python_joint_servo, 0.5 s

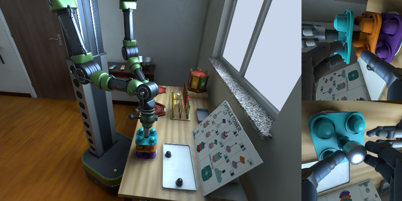R joints -3 6 88 -13 -87 -120, 487 -171 182, -23 35 -91, -50 76 42, 29, tips 0 -20 145, 12 28 146, -12 25 147. L joints -27 -7 68 42 -31 -63, 435 -84 117, 51 -85 -15, -8 13 -99, 27, tips 0 23 146, 12 -22 147, -12 -22 146. Torso joints 792. Base. Camera 809 -675 722, -44 73 -53, 85 53 3
right.servo_j([-0.059, 0.107, 1.544, -0.228, -1.514, -2.099])
right.gripper.move(0.029)
right.move_thumb(0.000, -0.020, 0.145)
right.move_index(0.012, 0.028, 0.146)
right.move_middle(-0.012, 0.025, 0.147)
left.servo_j([-0.470, -0.119, 1.189, 0.740, -0.548, -1.100])
left.gripper.move(0.027)
left.move_thumb(0.000, 0.023, 0.146)
left.move_index(0.012, -0.022, 0.147)
left.move_middle(-0.012, -0.022, 0.146)
torso.move(0.792)
base.move(0.000, 0.000, 0.000)

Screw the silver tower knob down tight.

right.servo_j([-0.050, 0.071, 1.586, -0.263, -1.615, -1.723])
right.gripper.move(0.013)
right.move_thumb(0.000, -0.015, 0.143)
right.move_index(0.012, 0.024, 0.145)
right.move_middle(-0.012, 0.020, 0.146)
left.gripper.move(0.028)
